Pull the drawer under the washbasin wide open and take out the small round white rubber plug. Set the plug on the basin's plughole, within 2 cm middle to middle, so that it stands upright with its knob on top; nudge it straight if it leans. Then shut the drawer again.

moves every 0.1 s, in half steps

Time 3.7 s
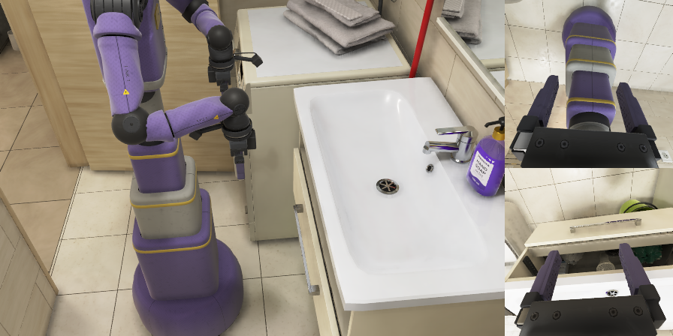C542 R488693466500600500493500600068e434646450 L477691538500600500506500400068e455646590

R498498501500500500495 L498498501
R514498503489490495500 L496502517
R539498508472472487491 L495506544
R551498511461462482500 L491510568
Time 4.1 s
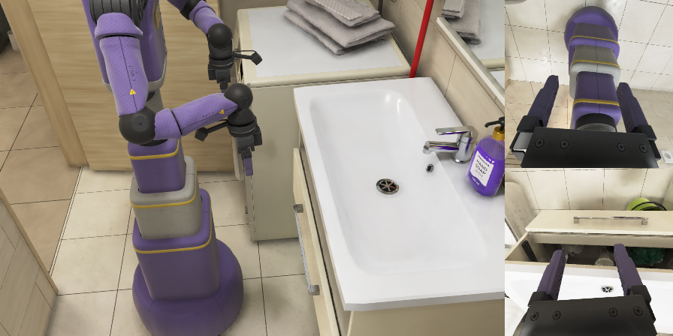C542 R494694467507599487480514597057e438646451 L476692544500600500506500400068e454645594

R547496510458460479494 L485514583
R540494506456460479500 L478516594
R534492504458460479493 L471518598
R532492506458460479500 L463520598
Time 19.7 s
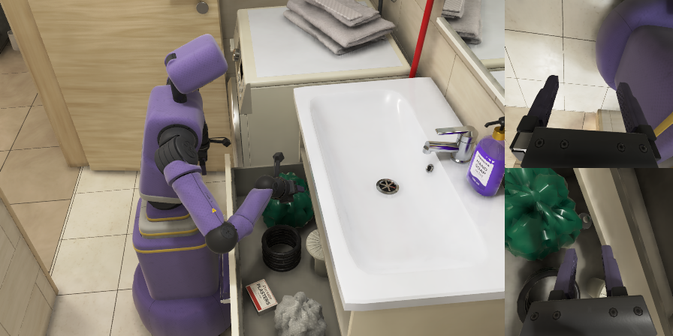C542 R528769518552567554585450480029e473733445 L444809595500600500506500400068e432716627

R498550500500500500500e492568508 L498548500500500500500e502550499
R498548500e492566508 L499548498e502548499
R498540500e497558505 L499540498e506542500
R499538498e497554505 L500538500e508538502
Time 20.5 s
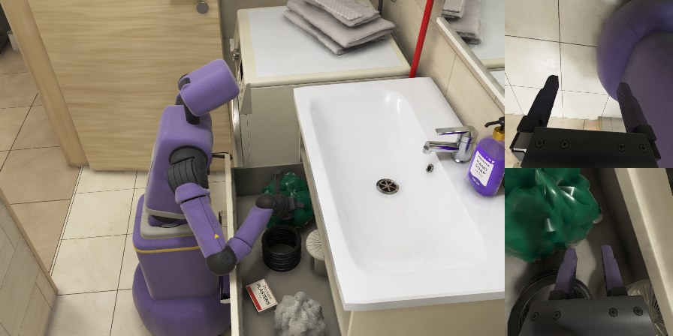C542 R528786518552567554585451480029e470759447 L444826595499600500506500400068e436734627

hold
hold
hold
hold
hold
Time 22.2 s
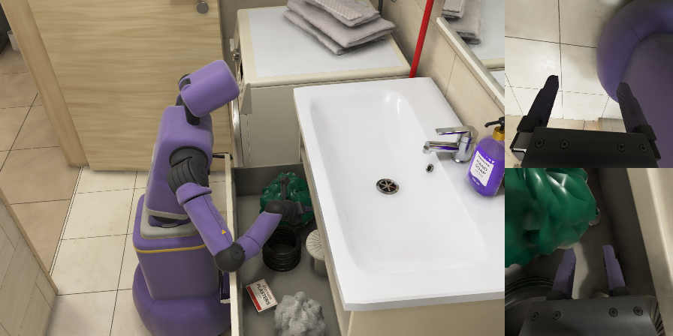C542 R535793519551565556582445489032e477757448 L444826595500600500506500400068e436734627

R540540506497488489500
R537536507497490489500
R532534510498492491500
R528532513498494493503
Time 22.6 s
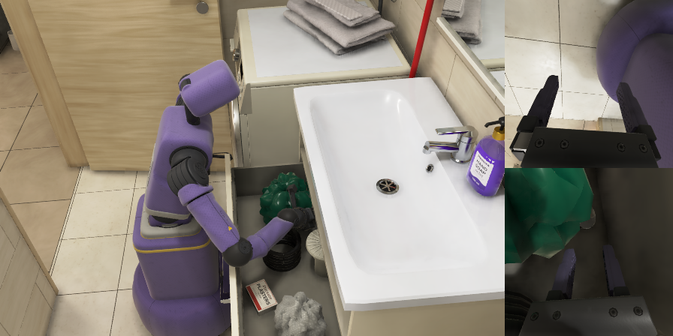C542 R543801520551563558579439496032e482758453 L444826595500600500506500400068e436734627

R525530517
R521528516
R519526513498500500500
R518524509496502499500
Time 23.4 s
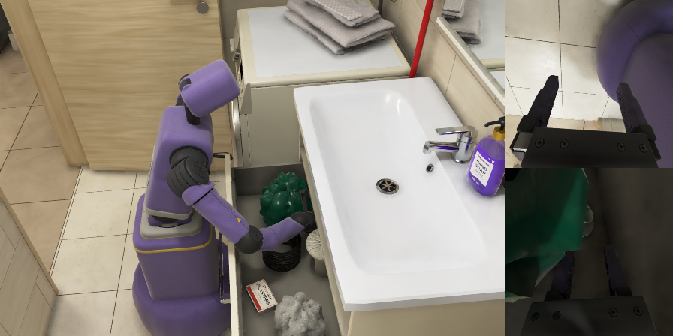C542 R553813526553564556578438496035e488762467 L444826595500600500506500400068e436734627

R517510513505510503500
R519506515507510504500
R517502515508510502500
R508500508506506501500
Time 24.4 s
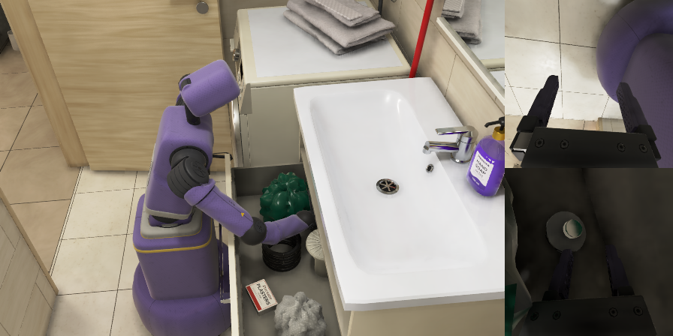C542 R559816530556562554579441485038e491762474 L444826595500600500506500400068e436734627

hold
hold
hold
R499498510511506507500
R501502519519512515500
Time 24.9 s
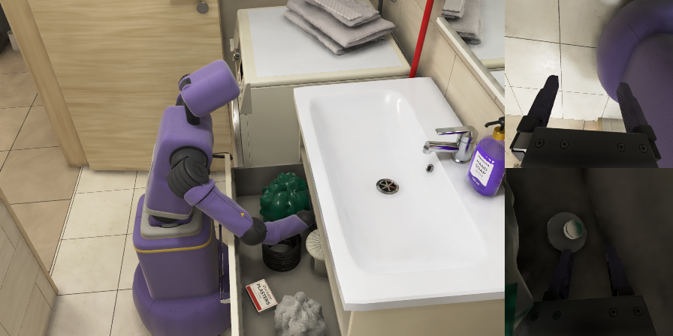C542 R559816530556562555580442484038e491762475 L444826595500600500506500400068e436734627

R498504516519514521500
R493504511518514525500
R490504508516516525500
R490504506516516525500
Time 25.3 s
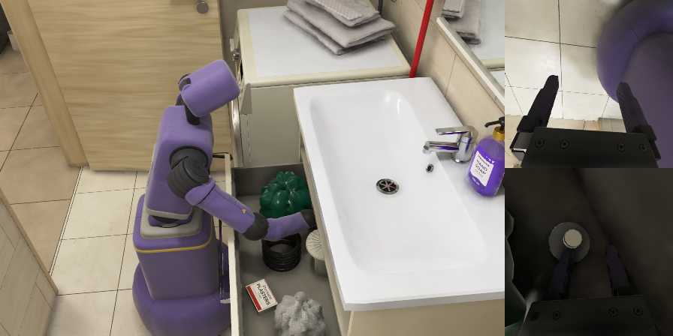C542 R559817533552563558586460468038e492762478 L444826595500600500506500400068e436734627

R490502508516516525500
R491502510517516523500
R495500511519516523500
R497498514519514523500
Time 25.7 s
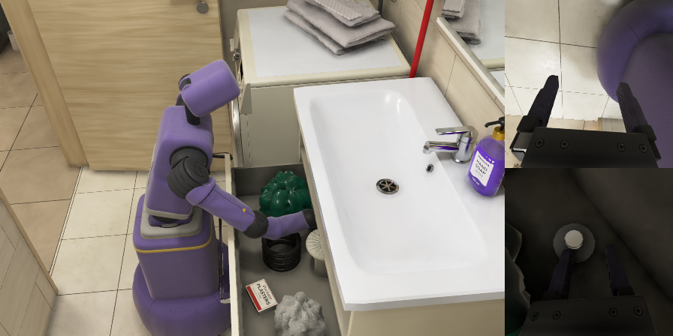C542 R558819535547564560586481453038e492763481 L444826595500600500506500400068e436734627

R500500516518510519500
R499500518515506514500
R497500514508502508500
R497498503503500503500
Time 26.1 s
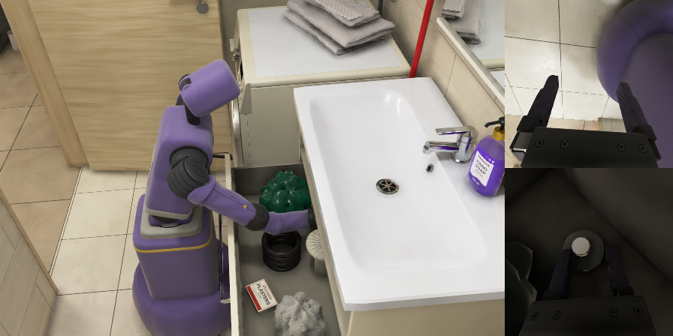C542 R558819539542563565584499446038e493762488 L444826595500600500506500400068e436734627

R496496499
R496494499500500498462
hold
R497496497
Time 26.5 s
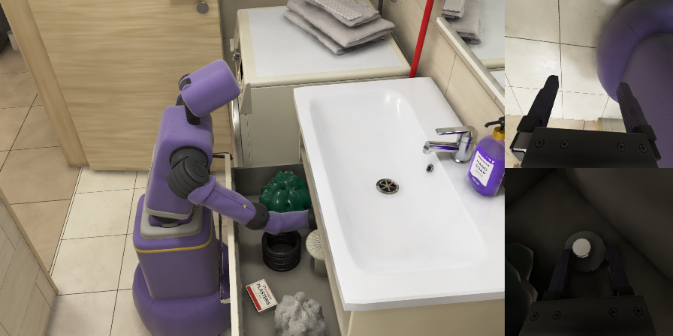C542 R559819539542562566584500446038e493762488 L444826595500600500506500400068e436734627

hold
hold
hold
hold
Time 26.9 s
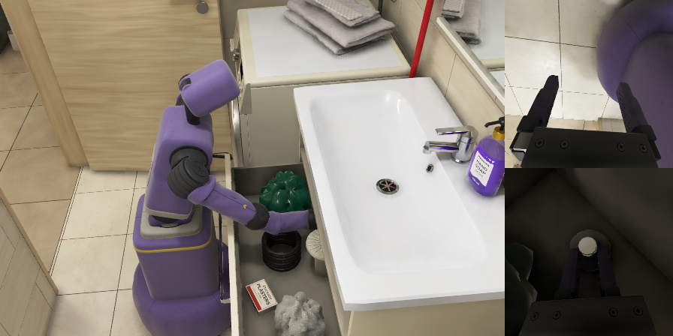C542 R559819539542562566584500446019e493762488 L444826595500600500506500400068e436734627

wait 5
R497496497
hold
hold
hold
R496496499500500500511
hold
hold
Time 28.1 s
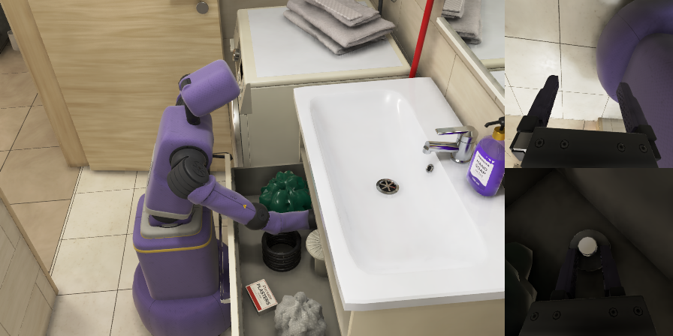C542 R559819539542562566584500446026e493762488 L444826595500600500506500400068e436734627

hold
R498494501500502500500
R500494506500504500500
R504494509502506499500
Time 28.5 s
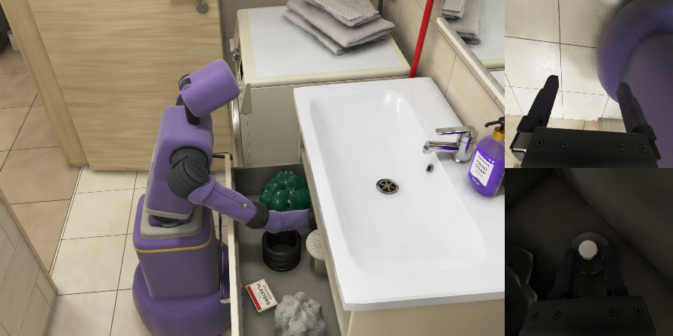C542 R559819540543562565583500445030e493762489 L444826595500600500506500400068e436734627

R505496512502508499500
R502496509
R499494504500504500500
hold
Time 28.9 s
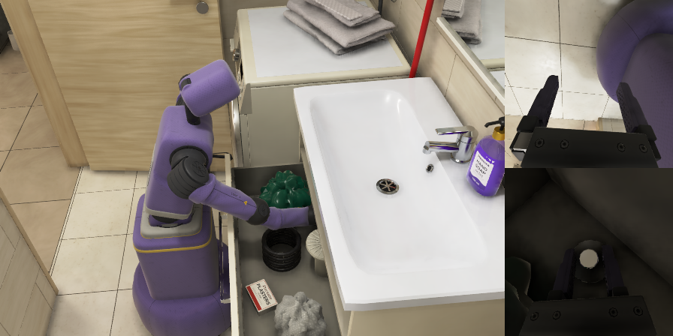C542 R561819542546562564581500441030e494762492 L444826595500600500506500400068e436734627

hold
R495496497500500500470
hold
hold
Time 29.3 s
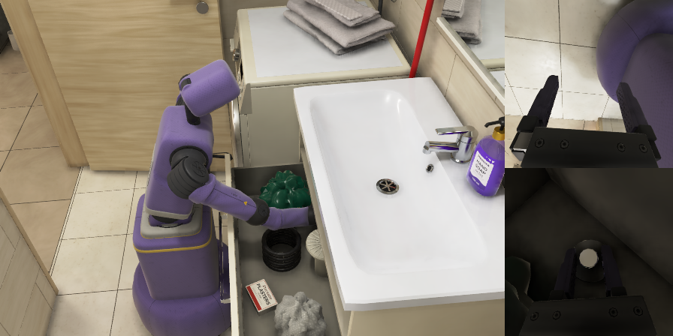C542 R560819542546562564581500441021e494762492 L444826595500600500506500400068e436734627

hold
hold
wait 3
R504490493505506495500
R510488484509512490500
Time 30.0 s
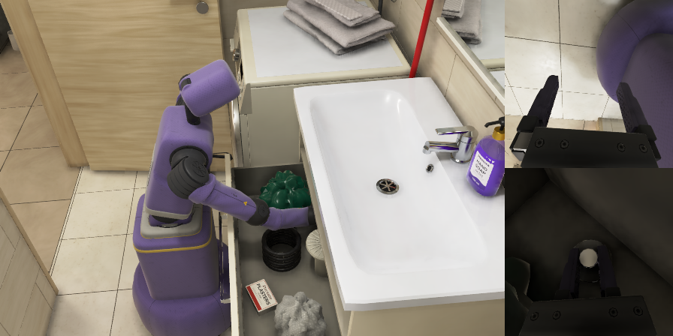C542 R561819541548560564580500440019e493762492 L444826595500600500506500400068e436734627

R509488480506514485500
R505490479499510481500
R502490482491500479500
R499492487487494478500
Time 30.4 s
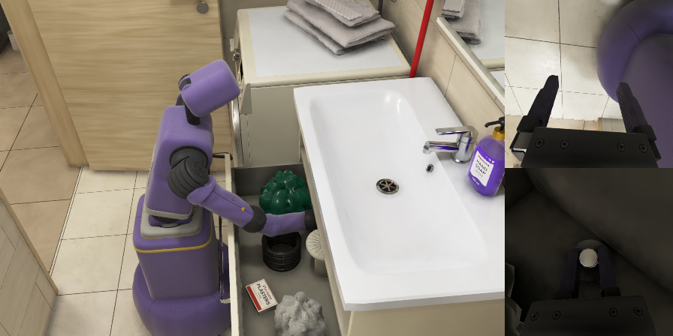C542 R564818537559553560576489435019e491765487 L444826595500600500506500400068e436734627

R495494488485490480500
R494494490482488483500
R494494492480488482500
R493494494482486483500
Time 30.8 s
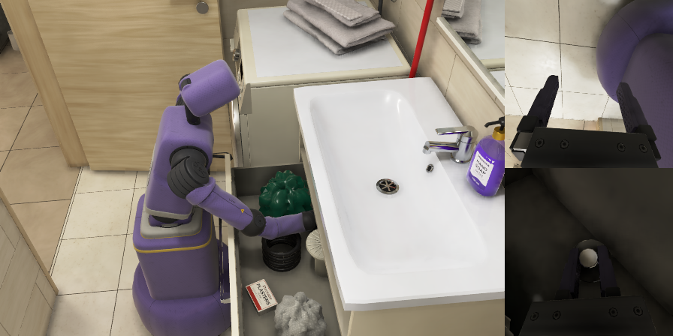C542 R563817535562553558578470445019e490765484 L444826595500600500506500400068e436734627

R496494493481486485500
R496494493481488485500e510490486
R494492492479488484500
R494490492479486484500
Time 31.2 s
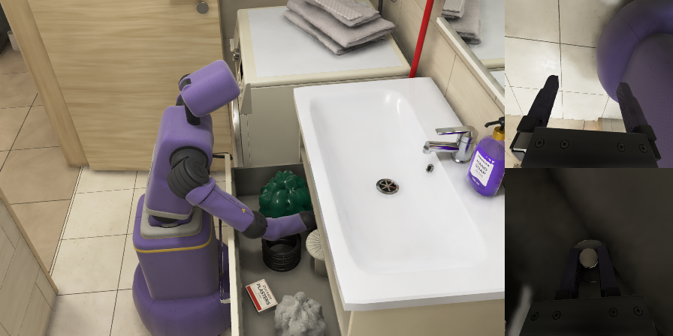C542 R563817534562554557578455457019e491764481 L444826595500600500506500400068e436734627

R492488492481484485500
R489488493483484487500
R486490490482484489500
R483490487482482491500
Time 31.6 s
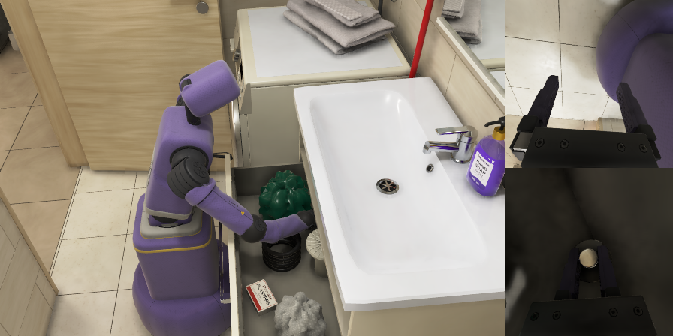C542 R562815532561556556577440476019e490764477 L444826595500600500506500400068e436734627

R481490485481482493500
R479488484483484494500
R477488484489486493500
R477486486493488494500
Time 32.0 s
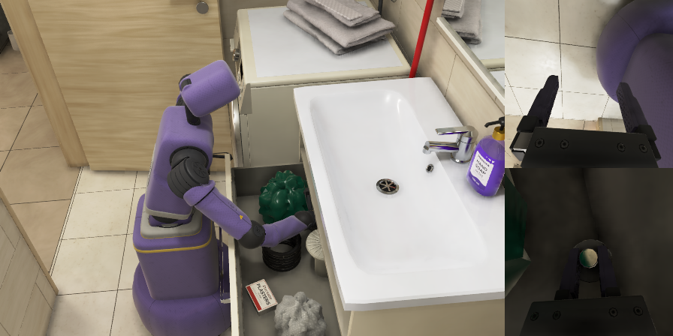C542 R558814529558560556575435492019e489763470 L444826595500600500506500400068e436734627

R478486488497490497500
R478484490498492500500
R478482490500494500500
R475482492501496502500
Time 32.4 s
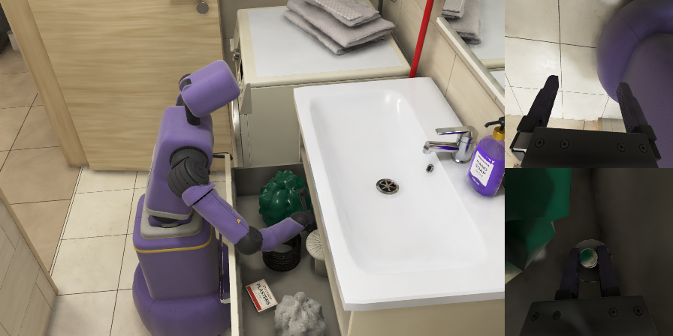C542 R554810526554560558575433499019e487761464 L444826595500600500506500400068e436734627

R475482494503498505500
R477482494503498505500
R479482495505500505500
R477482492505500505500
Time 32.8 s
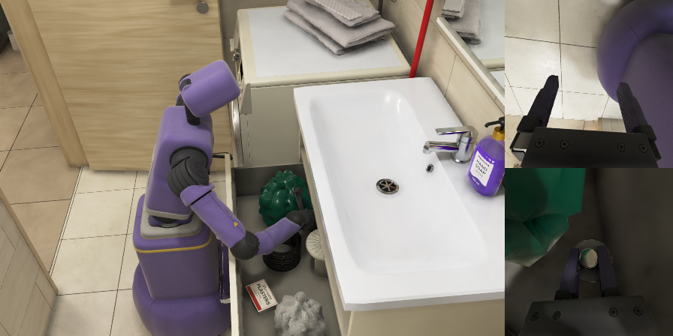C542 R549807525552561560577436499019e485760459 L444826595500600500506500400068e436734627

R475480492505500505500
R473476493507502506500
R467470492508504508500
R462464488510506511500
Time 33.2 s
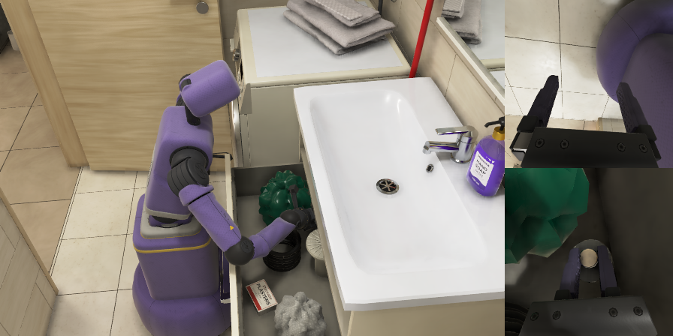C542 R544803523550561562580440495019e481759454 L444826595500600500506500400068e436734627

R462458488511506513500
R461456490511506513500
R461456490511508513500
R461456490513508514500
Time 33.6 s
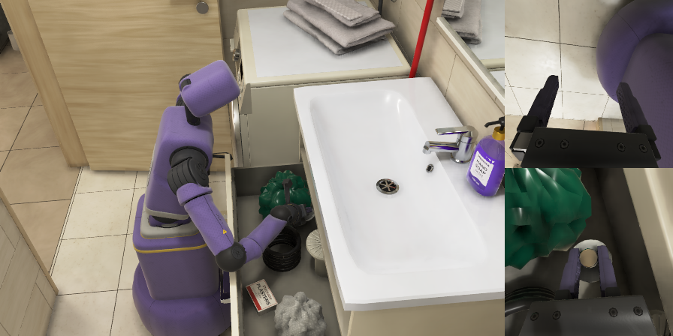C542 R534793520547560564585450485019e476756447 L444826595500600500506500400068e436734627

R461456492513508514500
R463456493513508514500
R467460494512508511500
R472468495508506510500
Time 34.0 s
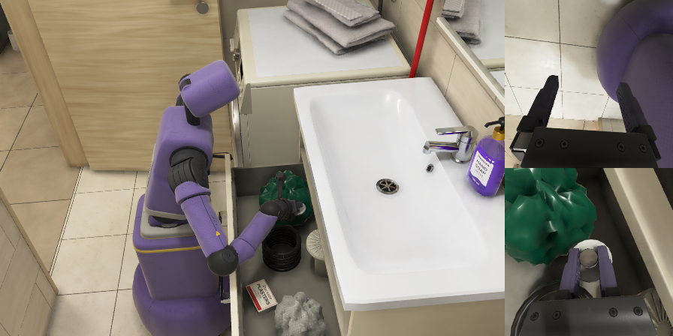C542 R527783518545559567588460475019e472752442 L444826595500600500506500400068e436734627

R484480496
hold
R498498500502500500500
hold
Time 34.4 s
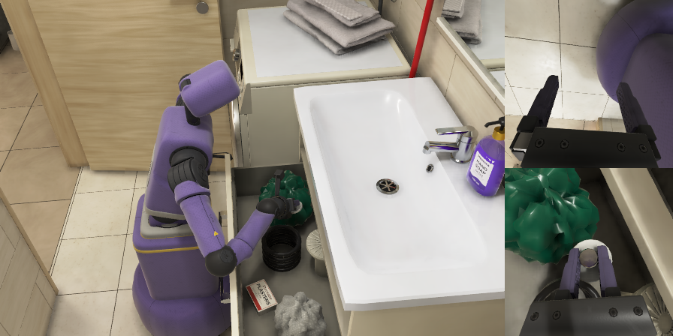C542 R525781518544559567589463474019e471751440 L444826595500600500506500400068e436734627

hold
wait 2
R500500502
R501502502e508498502
R500500500
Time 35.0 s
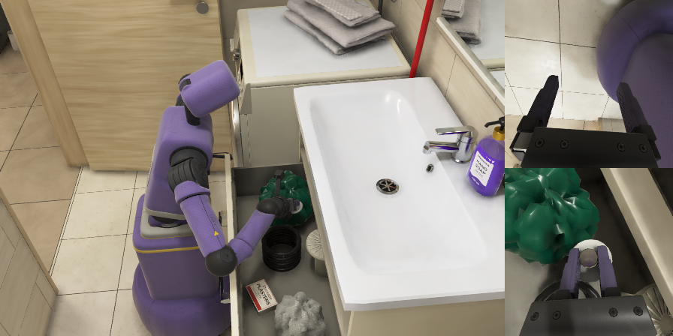C542 R525781518544559568589463474019e471751440 L444826595500600500506500400068e436734627

hold
hold
hold
R498490500500500498500e497502505 L500492500e496494499
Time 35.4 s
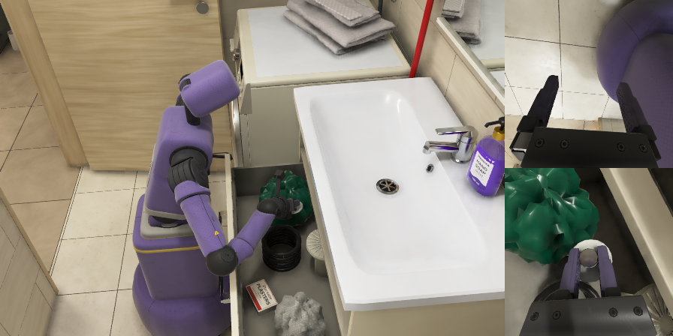C542 R525781518544559568589463474019e472750440 L444826595500600500506500400068e436734627

R498476500e492496508 L500480500e492482498
R498464500e491482510 L498466500500500498500e490468499
R498454500e491472510 L498454500e492458500
R498446500e494468509 L498446500e496450501
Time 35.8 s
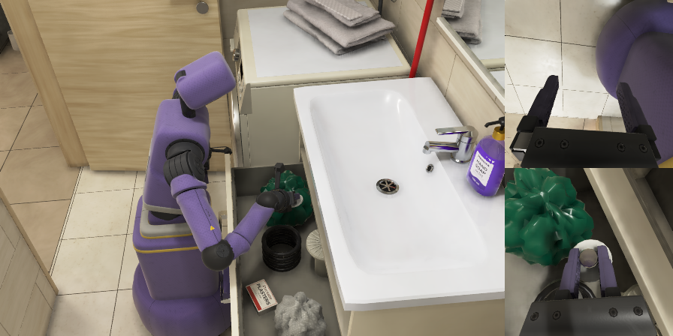C542 R525774518545558568589462474019e469747442 L445819595501600500506500400068e434727627

R498448500e496468509 L498450500e496452501
R498456500e496468509 L500456500e492460500
R498460500e496468507 L498460500e492462500
R499460498e496468507 L498460500e494462500
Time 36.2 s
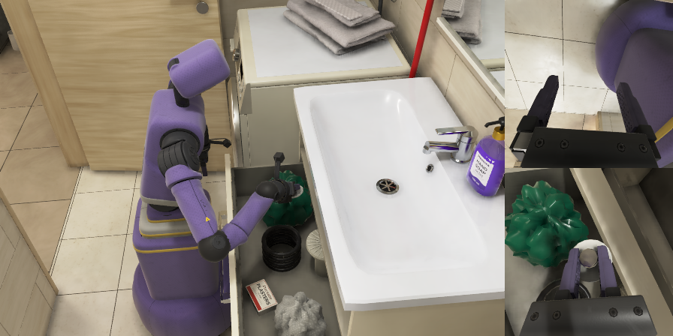C542 R525763518545558568589462474019e468739443 L445809595501600500506500400068e433718627

R499460498e496468507 L498460501e492462500
R498460500e496468507 L498460500e492464500
R498462500e496468507 L498462500e490466498
R498464500e496466507 L498462500e490466498
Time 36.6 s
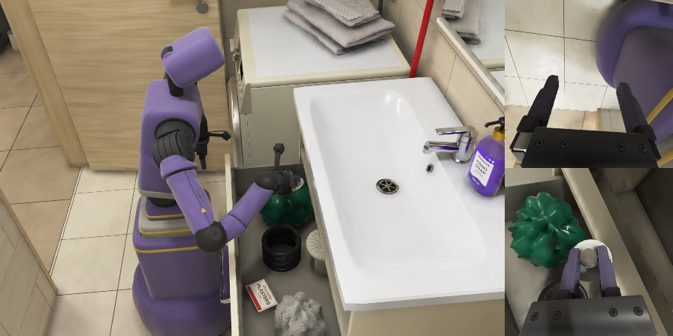C542 R525755518545558568589462474019e466732444 L445800595501600500506500400068e431709627

R498462500e496466507 L496462499e490464498
R498462500e496466509 L496460499e490464498
R499468498e493468511 L498466500e486470497
R499480498e496478509 L498478500500500502500e487482495
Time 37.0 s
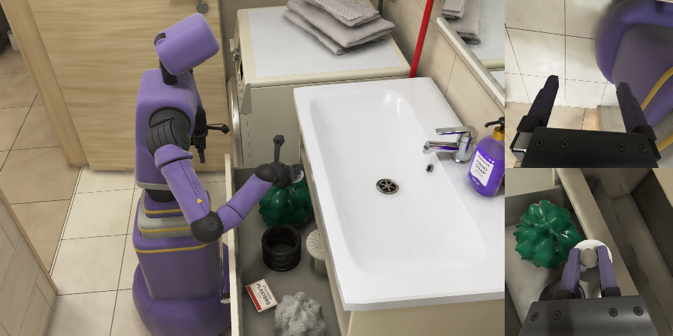C542 R525747518545558568589462474019e465724446 L444792595501600500506500400068e429701627

Re498494508
hold
R498498500
L498496500
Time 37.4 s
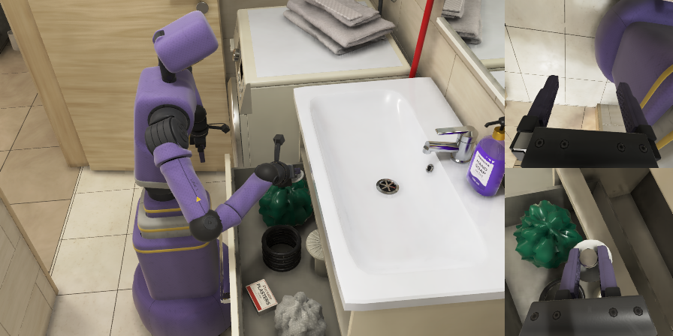C542 R525747518545559568589463474019e464723447 L444791595500600500506500400068e428701626

hold
R497490497500502502500
R491466487500506506500
R483438477501512513500
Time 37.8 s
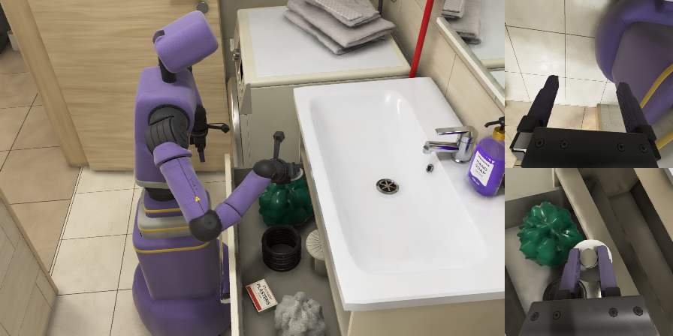C542 R524742517545560566589466471019e464722445 L444791595500600500506500400068e428701626

R479420470504516516500
R477410467504518516500
R479406468506518516500
R485404469508518517500
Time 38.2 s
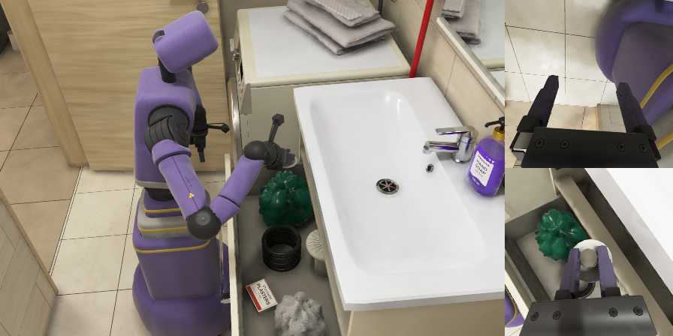C542 R520725510546563562588476459019e465713439 L444791595500600500506500400068e428701626

R497400472511520513500
R515402475515524508500
R551424476516530500500
R586450476516534496500
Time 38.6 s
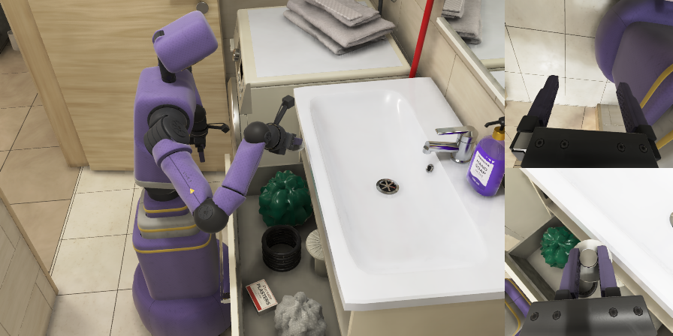C542 R527704504555559558578487439019e470706439 L444791595500600500506500400068e428701626

R602472478513534497500
R604488479511534499500
R602502478509532498500
R600510478508532500500
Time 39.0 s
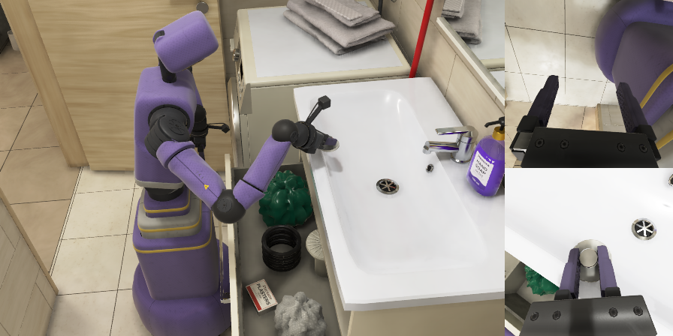C542 R551703499568555548561493421019e480707447 L444791595500600500506500400068e428701626

R597520475506532501500
R593530474505530505500
R587540473502530509500
R584548472499530510500
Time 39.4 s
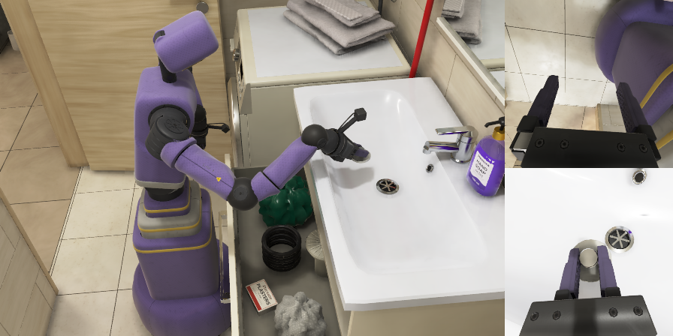C542 R571710494574558534542499409019e488707457 L444791595500600500506500400068e428700626

R582552471499532512500
R575554472497532512500
R562552474497528512500
R545542478498522510500
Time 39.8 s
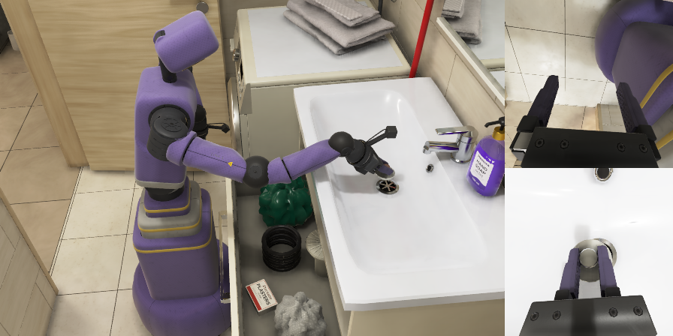C542 R586720489574565519524501403019e496702470 L444791595500600500506500400068e428700626

R521522489497512503500
hold
hold
hold
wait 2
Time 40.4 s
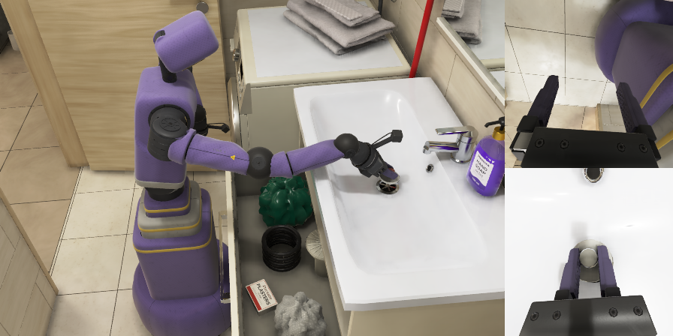C542 R589723488574566514519500402019e498698475 L444791595500600500506500400068e428700626

R492498498
R490498498
hold
hold
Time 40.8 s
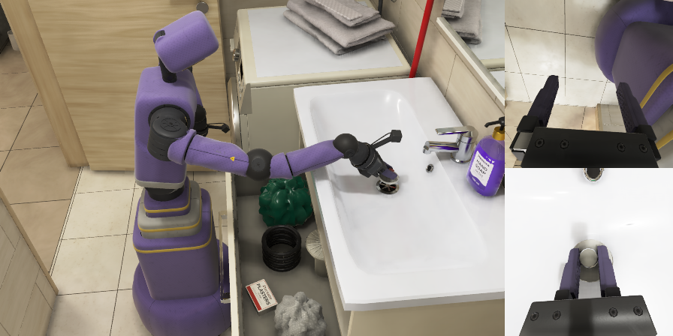C542 R589723487574566514519500402019e498699474 L444791595500600500506500400068e428700626

hold
E490493
E467476
E442457
E430448
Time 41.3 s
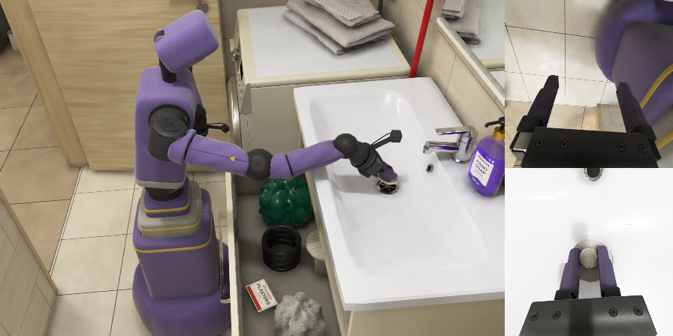C542 R589723488574566514519500402019e498699474 L444791595500600500506500400068e428700626

E440455
hold
hold
hold
